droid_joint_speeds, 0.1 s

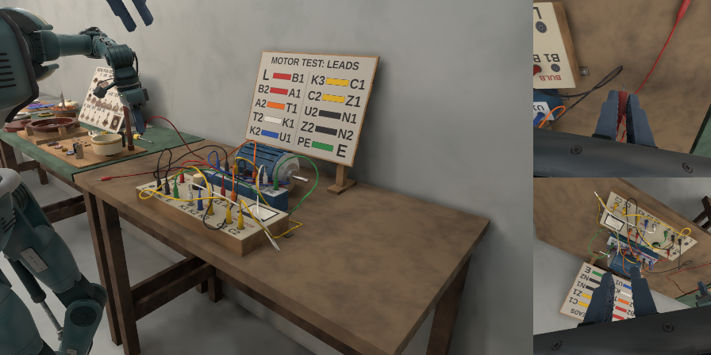R joints 124 59 -84 109 113 -87 -25, 426 -194 469, 35 34 -87, -93 19 -31, 20. L joints 88 78 -96 143 75 -87 92, 304 284 176, 13 9 -99, -44 90 3, 11. Torso joints 457. Base. Camera 556 -858 456, 11 92 -37, 99 -11 0

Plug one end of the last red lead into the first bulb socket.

[-0.04, 0.05, -0.02, 0.09, -0.03, 0.06, 0.02, 0.82, -0.36, -1.28, -0.25, -0.05, -1.50, -0.54, 1.32, 1.00, 0.029, 0.000, 0.000, 0.00]
